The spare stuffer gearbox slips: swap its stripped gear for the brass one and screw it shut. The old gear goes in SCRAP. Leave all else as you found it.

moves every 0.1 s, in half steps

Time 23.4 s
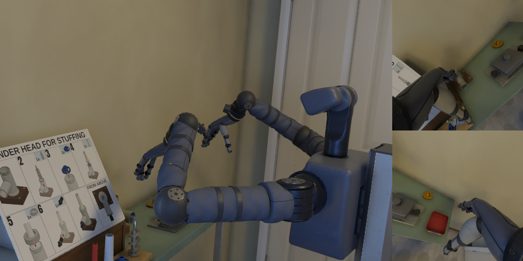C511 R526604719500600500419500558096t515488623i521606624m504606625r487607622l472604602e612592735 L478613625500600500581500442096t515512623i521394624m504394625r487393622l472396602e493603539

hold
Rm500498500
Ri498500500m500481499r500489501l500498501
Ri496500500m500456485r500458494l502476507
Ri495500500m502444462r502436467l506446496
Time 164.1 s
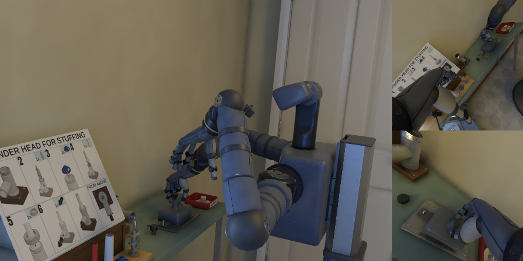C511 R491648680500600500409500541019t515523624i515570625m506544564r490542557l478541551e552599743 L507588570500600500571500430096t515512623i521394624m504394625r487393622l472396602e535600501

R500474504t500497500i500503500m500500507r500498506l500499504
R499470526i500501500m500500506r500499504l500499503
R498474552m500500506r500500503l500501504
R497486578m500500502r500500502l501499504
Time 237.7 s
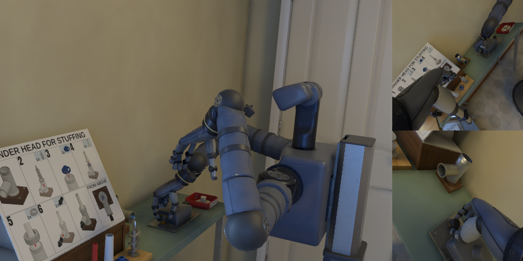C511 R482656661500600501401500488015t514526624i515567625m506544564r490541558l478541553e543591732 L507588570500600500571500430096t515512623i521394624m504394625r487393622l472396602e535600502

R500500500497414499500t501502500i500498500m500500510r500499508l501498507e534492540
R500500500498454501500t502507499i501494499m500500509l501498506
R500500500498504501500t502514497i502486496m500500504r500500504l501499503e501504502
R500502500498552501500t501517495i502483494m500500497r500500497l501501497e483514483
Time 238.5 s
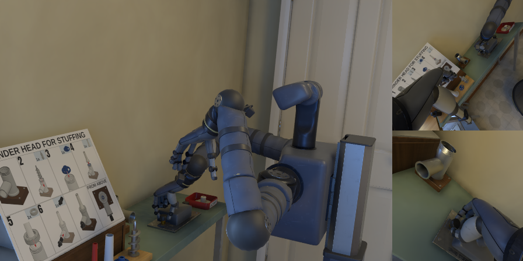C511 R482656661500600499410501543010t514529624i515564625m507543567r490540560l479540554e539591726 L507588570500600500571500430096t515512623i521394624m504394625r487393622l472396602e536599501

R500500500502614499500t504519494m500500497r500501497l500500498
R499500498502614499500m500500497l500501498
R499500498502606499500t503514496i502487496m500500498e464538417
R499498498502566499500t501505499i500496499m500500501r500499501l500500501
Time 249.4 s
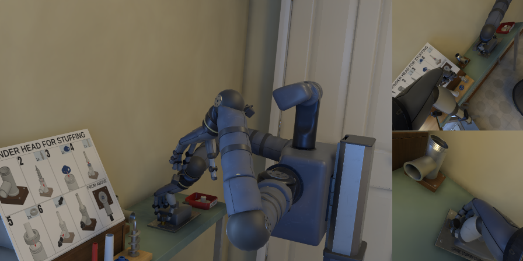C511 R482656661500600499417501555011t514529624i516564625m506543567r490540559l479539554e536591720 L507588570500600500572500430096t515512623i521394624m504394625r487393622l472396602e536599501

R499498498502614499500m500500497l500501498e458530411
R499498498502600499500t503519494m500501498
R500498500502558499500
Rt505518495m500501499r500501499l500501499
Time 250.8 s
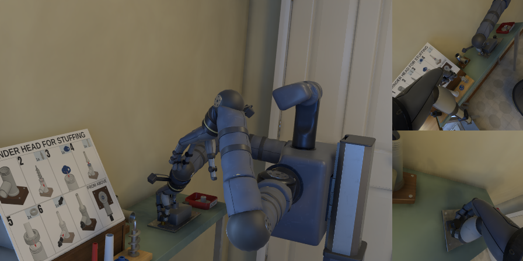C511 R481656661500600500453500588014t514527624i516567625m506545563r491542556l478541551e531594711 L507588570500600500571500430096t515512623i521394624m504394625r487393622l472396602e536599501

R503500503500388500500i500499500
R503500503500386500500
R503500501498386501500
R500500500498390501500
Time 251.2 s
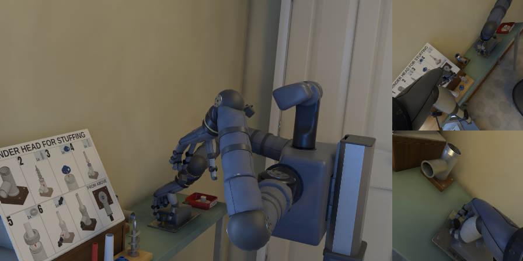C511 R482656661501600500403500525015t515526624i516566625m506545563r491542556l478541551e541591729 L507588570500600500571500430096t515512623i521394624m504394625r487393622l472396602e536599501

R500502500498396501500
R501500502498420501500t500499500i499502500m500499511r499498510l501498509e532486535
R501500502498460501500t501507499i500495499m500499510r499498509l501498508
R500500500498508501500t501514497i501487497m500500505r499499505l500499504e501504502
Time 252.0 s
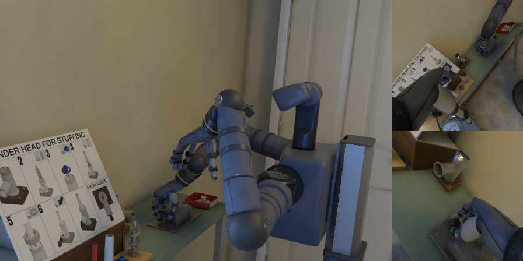C511 R482656661501600499401501515011t515529624i515565625m507543569r490540561l479540556e541591729 L507588570500600500572500430096t515512623i521394624m504394625r487393622l472396602e535600502

R498500501502614499500t502517495i502483495l501501498
R500500500502614499500i502484495m500500497r500501497l500500498
R499500498502614499500m500500497l500500498e459528413
R500500500502604499500t502513497i502489497m500500499
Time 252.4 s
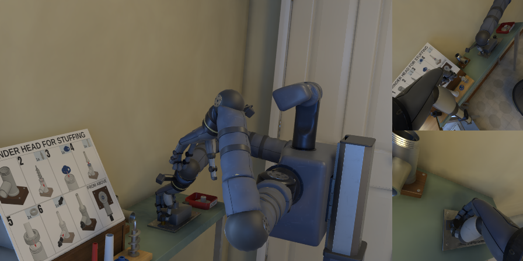C511 R482656661500600499445500583011t514528624i516564625m507544565r490541558l479540553e531594711 L507588570500600500571500430096t515512623i521394624m504394625r487393622l472396602e535600502

R500500500501562497500t501504499i500497499m500500501r500499501l500500501e480530454
R500500500501510497500t501499500i500501500m500500502 Le507496497
R500500500500450500500t501498500i500502500e512480532
R501500502498408501500t501498500
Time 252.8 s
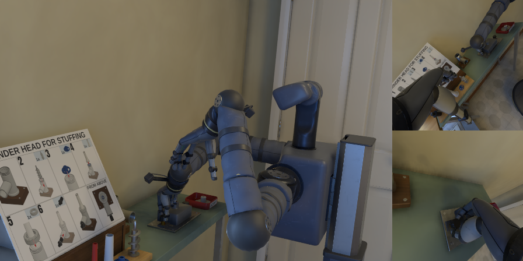C511 R482657661500600500455500589013t514527624i515566625m507544566r490540559l478540554e530596709 L507588570500600500571500430096t515512623i521394624m504394625r487393622l472396602e536600501

R501500502498390501500
R503500501500386500500
R502500499500386500500
R502500499499386498500
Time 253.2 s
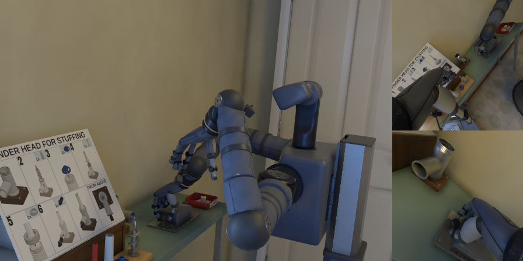C511 R482656661500600500407500538015t515526624i516567625m507544566r490540559l478540554e539591726 L507588570500600500571500430096t515512623i521394624m504394625r487393622l472396602e536599501

R500500500497392499500
R501500502498400501500t500502500i499499500m499500508r500500507l501499506e542494550
R501500502496434501500t501503500i500498500
R498498501496478501500t501510498i501491498m500500505r500501504l501499503
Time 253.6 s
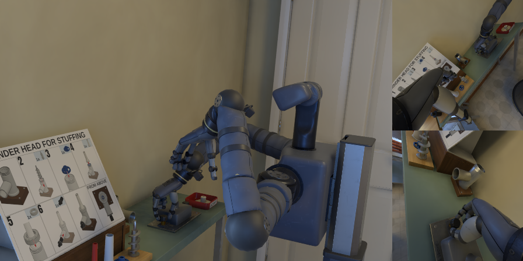C511 R482657661500600501406501465014t515527624i515567625m506543570r490540563l479539557e547591737 L507588570500600500572500430096t515512623i521394624m504394625r487393622l472396602e535600502

R500500500498528501500t501516495i502484495m500500498r500501498l500500498
R500500500500570500500t500511497i501490497r500500497l501500497
R499498498500598500500t501507498i501493498m500500497r500500497
R497498499500608500500t501508498i501492498m500500497r500500497l501501498
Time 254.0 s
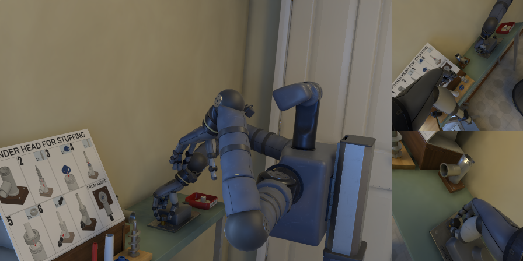C511 R482657661500600500400500503011t515529624i515565625m506543570r490540562l479539556e543590731 L507588570500600500572500430096t515512623i521394624m504394625r487393622l472396602e535600502

R498498501500612500500t502510498i501490498m500500497l500500498
R500498500502614499500t502513497i501488497m500500497r500500497l500500498
R500500500502614499500t503516496i502487496m500500497l500500498
R499500498502614499500t503518495i502486495m500500497r500501497l500501498e459542413
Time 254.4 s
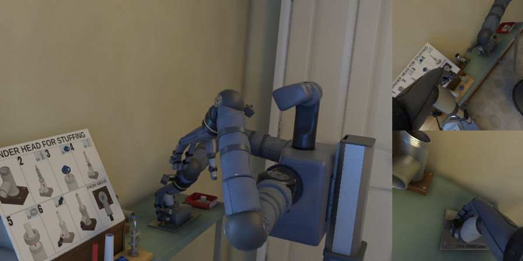C511 R482657661500600499427500568011t515528624i515564625m506543567r490540560l479539554e532592714 L507588570500600500572500430096t515512623i521394624m504394625r487393622l472396602e535600502

R500498500502588499500t502509498i501493498m500500499r500500499l500500499 Le506498498
R500498500502542499500t501500500i499500500m500500502r500500501l500500501
R500498500500486500500t500498500i500501500m500500502
R498500501499432498500t500497500i500502500e520466548
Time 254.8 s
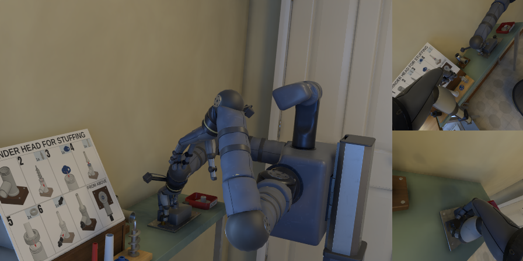C511 R482656661500600500463500593013t514527624i515566625m506543566r490541559l479540554e529597707 L507588570500600500571500430096t515512623i521394624m504394625r487393622l472396602e535600501

R501500502499398498500
R503500501500388500500t500499500
R503500501498386501500
R502500499497386499500m500500502r500500502l500500502
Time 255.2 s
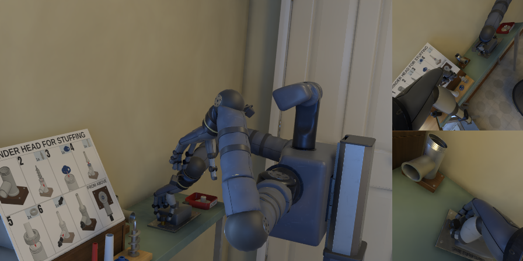C511 R482656661500600500408500540016t514525624i515567625m506543567r490541560l479540554e537591724 L507588570500600500571500430096t515512623i521394624m504394625r487393622l472396602e535600502

R502500499499388498500i500501500l501499502
R500500500498394501500t501500500m500500502r500500503l501499503
R501500502498412501500t501505500i500496500m500501506r500500505l500499504e535496542
R501500502498452501500i500496500
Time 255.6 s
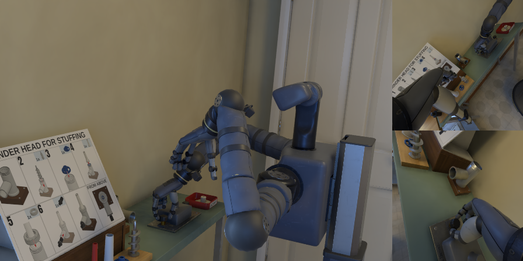C511 R482657661501600501406501466015t515526624i515568625m506543570r491540563l479539557e547591736 L507588570500600500572500430096t515512623i521394624m504394625r487393622l472396602e535600502

R500500500498498501500l500500502
R500502500497552499500t500504499i501496499e485534489
R499502498500590500500t501511497i502489497m500500498r500500498l501501498
R497502499500608500500t503518494i503482494m500500497r500500497
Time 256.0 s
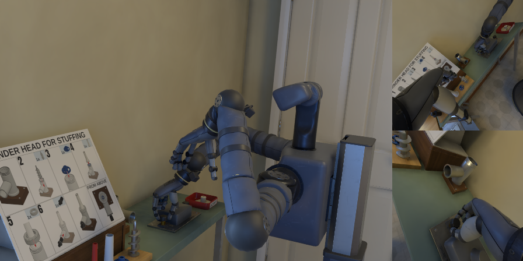C511 R482657661501600500400501494012t514529624i516566625m506544573r491540566l479539559e544594734 L507588570500600500572500430096t515512623i521394624m504394625r487393622l472396602e535600502

R499500498500614500500i502482494m500500497l501500497
R499500498500616500500t503519494i502482494m500500497r499500497l500500497e446514413
R497500499503614501500m500500497r499500497
R498500501502614499500m500500497l500500498e458508407
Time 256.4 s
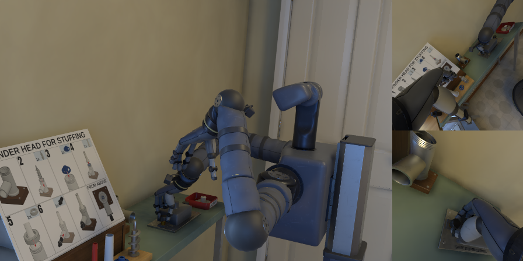C511 R482657661500600499422501562011t514529624i515564625m507544570r490540562l479539556e533596717 L507588570500600500572500430096t515512623i521394624m504394625r487393622l472396602e535600502

R500498500502604499500t504520494m500500497r500501497l500501498 Le506498498
R499498498502564499500
R500500500502524499500m500500497r500501497l500501498
hold
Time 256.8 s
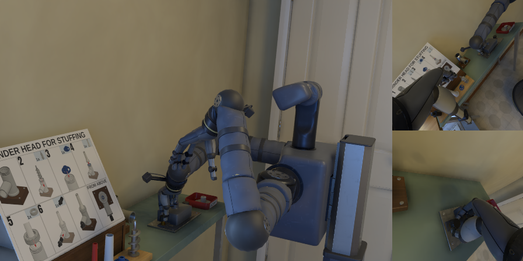C511 R482657661500600500470500595011t514529624i515564625m507544566r490541559l478540553e529597706 L507588570500600500571500430096t515512623i521394624m504394625r487393622l472396602e535600501

Rm500500497r500501498l500501498
Rt503514496i502488496m500500499
Rt501504499i501496499m500500501r500500501l500500501
R498498501500488500500t500499500i500501500
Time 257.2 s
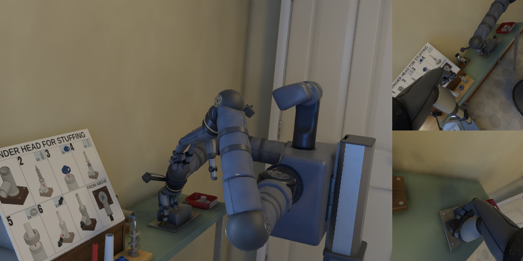C511 R482657661500600500470500595011t514529624i516565625m507544564r490542557l478541552e529597706 L507588570500600500572500430096t515512623i521394624m504394625r487393622l472396602e535600501

R498498501500446500500t500498500i500502500
R498500501500408500500t500498500i500502500
R503500501500390500500
R503500501498386501500i499500500
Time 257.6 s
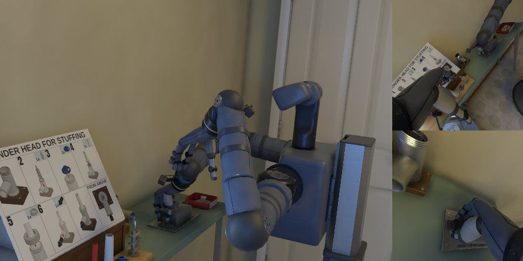C511 R482657661500600500423500564016t515526624i516567625m507544565r490541558l478541553e534593717 L507588570500600500571500430096t515512623i521394624m504394625r487393622l472396602e535600501

R503500501497386499500i500499500
R503500501499388498500
R500500500498396501500
R500500500498404501500i500501500m500499504r500499503l501499503
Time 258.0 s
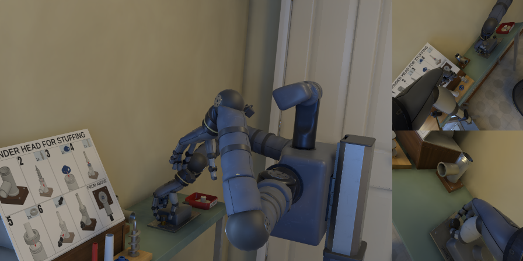C511 R482657661501600501401501489015t515526624i515567625m507544565r490541558l478541553e544592734 L507588570500600500571500430096t515512623i521394624m504394625r487393622l472396602e535600501

R500500500498432501500t501504500i500496500m499499509r500499508l501498507
Ri500501500r500499507
R500502500498522501500i500497499l500500503e494518496
R500500500498572501500t500508498i501492498m500501499r500500499l500501499
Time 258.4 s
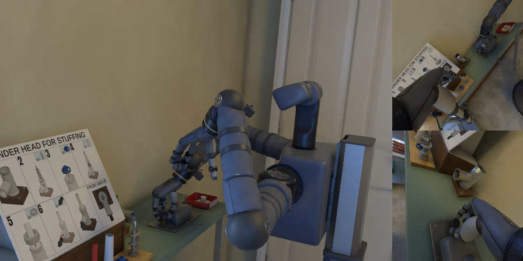C511 R482657661500600501406500467013t515528624i516567625m506543574r490540566l479539560e547594737 L507588570500600500571500430096t515512623i521394624m504394625r487393622l472396602e535600501

R499500498498600501500m500500497r500500497l501500497
R499500498500612500500t501510497i501490497l501500497
R499500498502616499500t502512497i501489497m500500497r500500497
R499500498502616499500t503514496i502487496m500500497r500500497l501500498
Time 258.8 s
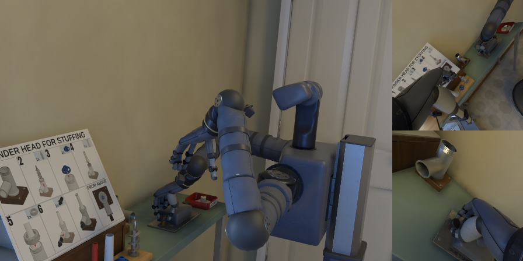C511 R482657661501600499409501542011t514528624i516565625m506543570r490540563l479539556e537595724 L507588570500600500572500430096t515512623i521394624m504394625r487393622l472396602e535600501

R499498498502614499500t503516495i502486496m500500497l500500498
R500498500502614499500t504518494i502484495m500500497r500500497l500500498
R499498498503590501500t502509498i501492498m500500499r500500499e475526433
R499498498503544501500t500499500i499500500m500500502r500500501l500500501 Le500500500
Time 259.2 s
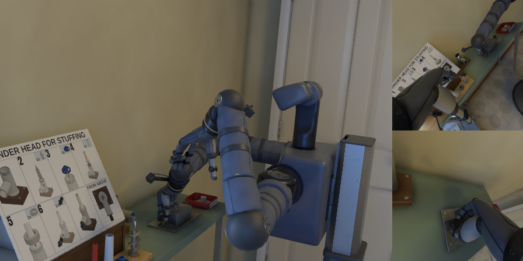C511 R482657661500600500464500593011t514529624i516565625m506543567r490540560l479539554e529599707 L507588570500600500571500430096t515512623i521394624m504394625r487393622l472396602e535600502

R498498501500486500500t500498500i500501500m500500502
R498498501500432500500i500501500e520458546
R501500502500400500500
R503500501500388500500e542480589
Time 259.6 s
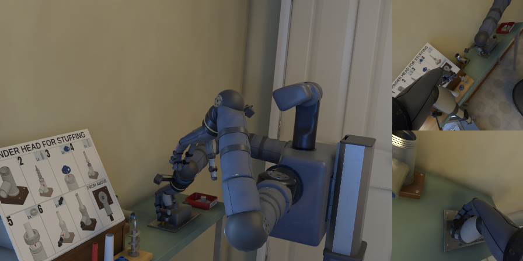C511 R481657661500600500440500580014t514526624i516567625m506543569r490540561l479539555e533594715 L507588570500600500571500430096t515512623i521394624m504394625r487393622l472396602e534600502

R503500501499386498500i500499500
R503500501499386498500
R501500502498388501500
R500500500498392501500
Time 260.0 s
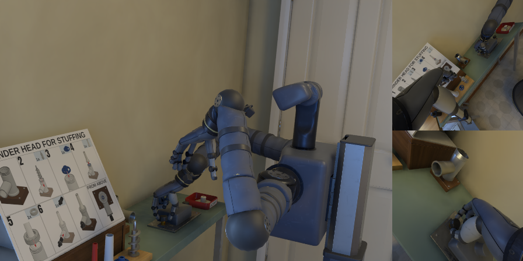C511 R482657661501600501400501499014t514526624i516566625m506543569r490540561l479539555e543593732 L507588570500600500571500430096t515512623i521394624m504394625r487393622l472396602e535600501

R500500500498412501500t501504500i500497500m500500506r500500505l500500504e536480540
R500498500496454501500t501505499i500495499m500500505r500500504
R500498500498502501500t501512498i501488497m500501501r500501501l500500501
R500500500499552498500t501515496i502485495m500500497r500500497l501500497e483510483
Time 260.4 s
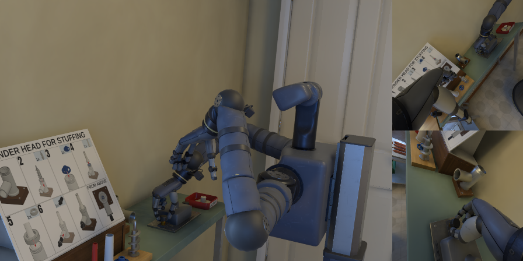C511 R482657661500600500407500464012t515528624i515565625m506543573r490540565l479539559e547591737 L507588570500600500572500430096t515512623i521394624m504394625r487393622l472396602e535600502

R500500500500586500500t500509498i501491498l501501497
R500498500500604500500t501507498i501492498m500500497r500500497l501501498
R500498500500612500500t501509497i501491497m500500497r500500497l500500498
R497500499503614501500t501511497i501488497m500500497l500500498
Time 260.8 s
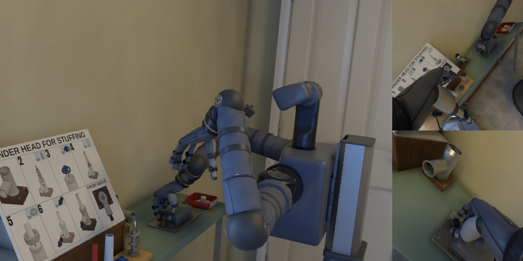C511 R482657661501600499406501533011t515528624i516565625m506543569r491540561l479540555e539592726 L507588570500600500572500430096t515512623i521394624m504394625r487393622l472396602e535600502

R497498499503614501500t502514496i502487496m500500497r500500497l500500498
R500498500502614499500t503516496i502486496m500500497l500501498
R500498500502606499500t503513497i502489497m500500498e466538421
R500498500502568499500t501504499i500496499m500500501r500500501l500500501
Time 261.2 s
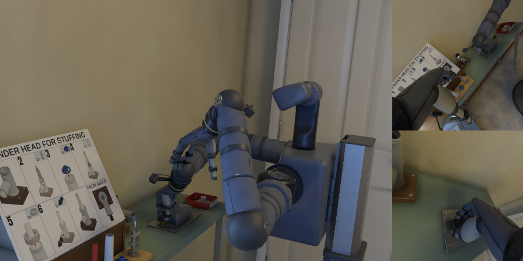C511 R482657661500600499459500591011t512528624i516564625m506543565r491540558l479541553e530596708 L507588570500600500571500430096t515512623i521394624m504394625r487393622l472396602e535600501

R500498500502516499500t501499500i499501500m500500502
R502498499500456500500t502498500i499502500e509478524
R503498501500412500500
R501498502500392500500
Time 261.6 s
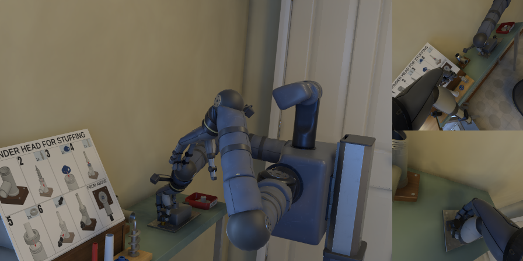C511 R482656661500600500448500585014t513526624i515567625m506543567r491540559l479540554e531594712 L507588570500600500571500430096t515512623i521394624m504394625r487393622l472396602e536599501

R501502502499388498500
R501502502499386498500
R503500501497388499500
R502498499498396501500
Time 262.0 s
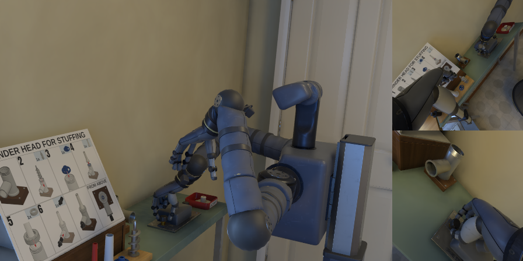C511 R482657661501600501400501509015t513526624i515567625m506543567r491540560l479540554e542592730 L507588570500600500571500430096t515512623i521394624m504394625r487393622l472396602e536599501

R500500500498404501500
R500500500498428501500t502504500i500496500m500500507r499500507l500499506
Ri500501500
R500500500498516501500t501500500i500499500e498520501
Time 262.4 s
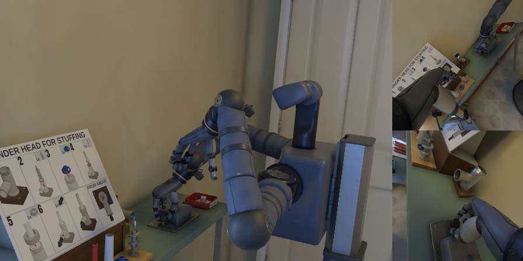C511 R482656661500600501408500460013t515527624i515567625m507543572r490540565l478539559e547592737 L507588570500600500572500430096t515512623i521394624m504394625r487393622l472396602e536599501

R500502500497566499500t500507499i501493498m500501501r500501500l501500500
R498502501499598498500t501514496i502485496m500500497r500500497l501500497e462510455
R497498499500612500500t502518495i503481494
R499498498503614501500m500500497r500500497
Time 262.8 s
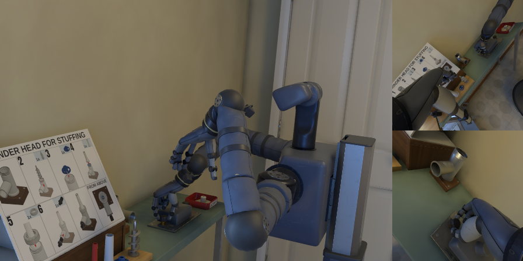C511 R482657661501600499402501521010t512529624i516565625m507543571r490540564l479539557e540595729 L507588570500600500572500430096t515512623i521394624m504394625r487393622l472396602e535600502

R500498500503614501500t506519494i502482494m500500497r500500497l501500497
R501498502502616499500i501483494m500500497e451506403
R501498502502616499500t510519494m500500497r500500497e459524409 Le506498498
R502498499502594499500m500500497r500501497l500500498
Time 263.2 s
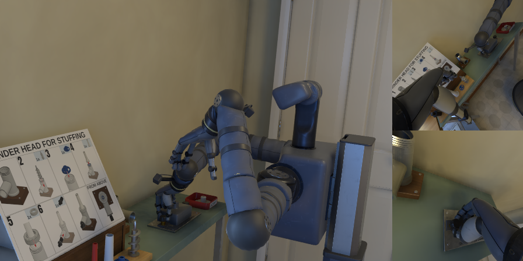C511 R482657661500600499450501587010t508529623i517563625m507543568r490540561l479539555e531598711 L507588570500600500571500430096t515512623i521394624m504394625r487393622l472396602e536599501

R499498498502548499500t513519495i501484495m500500497l500500498
Rt514519495m500500497r500501497l500501498
R502498499500502500500
Rt516520494m500501498r500501498l500501499
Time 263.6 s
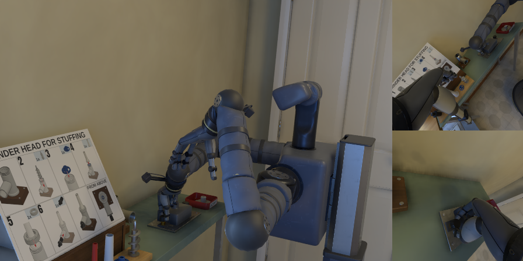C511 R482657661500600500469500595009t508529623i516563625m507543564r490541557l479540552e529600706 L507588570500600500571500430096t515512623i521394624m504394625r487393622l472396602e535600501

hold
Rt510511498i501491498
R502496499t500501500i500499500m500499501r500499501
Rt499499500i500501500
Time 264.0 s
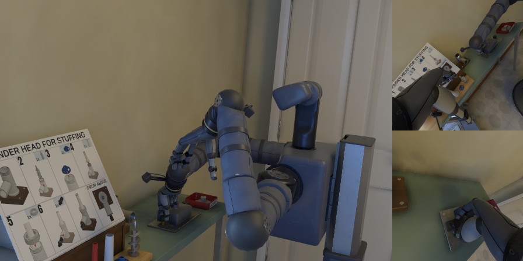C511 R482656661500600500469500595011t508529624i516565625m507544563r490541557l478541552e529600706 L507588570500600500571500430096t515512623i521394624m504394625r487393622l472396602e535600501

R500496500t499497500i500502500
R500492500t500496500i500503500
R503488501t502492500i500507500m500500502r500500502l500500502
R503482501500496500500t504485501i499516500m500500506r500499503l500499504
